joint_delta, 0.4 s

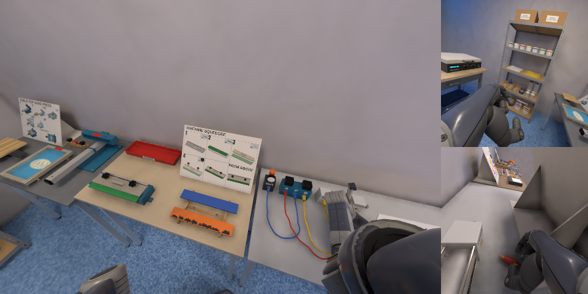R joints 84 27 -49 62 -22 -76 122, 255 -666 15, 20 -31 -93, -84 -54 0, 15, tips 18 26 106, 17 68 108, 7 44 75, -10 40 66, -22 39 60. L joints 15 30 85 126 23 -78 7, 237 604 341, 77 31 -56, 20 -95 -25, 15, tips 17 -26 106, 17 -68 107, 6 -44 74, -10 -40 66, -21 -39 59. Torso joints 728. Base. Camera 109 -18 752, 72 -19 -66, -25 -97 0

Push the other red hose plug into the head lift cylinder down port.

R479512505448503536522501t500501500i500499500m500500500r500500500l501500500 Li500501500m500500499r500500500l499500500 B500500500
